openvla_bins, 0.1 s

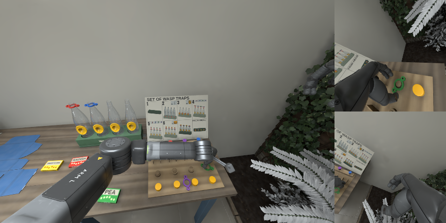R 438 -44 334, 0 81 59, 9 -59 80, 52, tips 15 13 124, 24 80 125, 7 80 125, -10 40 66, -21 39 59. L 209 263 610, -1 81 59, -65 45 -62, 48, tips 15 -15 125, 24 -78 126, 6 -78 125, -10 -40 66, -22 -40 59. Base. Head 0 36. Camera 644, 0 -81 -59

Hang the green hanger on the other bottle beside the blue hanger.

128 128 128 128 128 128 137 128 128 128 128 128 128 128 128 128 128 128 128 128 128 128 129 129 128 128 128 128 126 128 128 128 128 128 128 128 128 128 128 128 128 128 128 128 128 128 128 128 128
